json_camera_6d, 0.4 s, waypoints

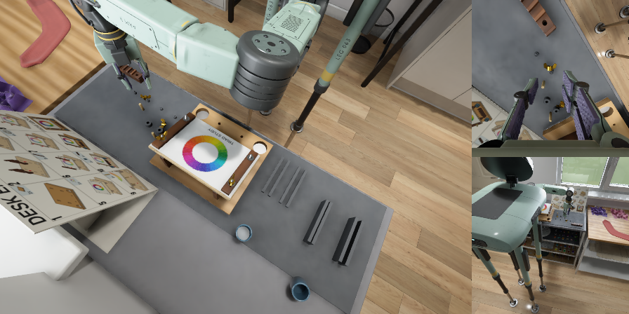R -282 -217 615, -5 40 91, 95 -27 17, 42. Base. Camera 1375, 5 -38 -92
{"arm": {"position": [-0.282, -0.217, 0.615], "rotation": [-0.318, -0.874, 0.367, 0.947, -0.271, 0.175], "gripper": 0.042}, "base": [0.000, 0.000, 0.000]}

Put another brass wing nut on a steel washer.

{"arm": {"position": [-0.295, -0.220, 0.654], "rotation": [-0.441, -0.839, 0.320, 0.897, -0.393, 0.204], "gripper": 0.042}, "base": [-0.001, 0.000, 0.000]}
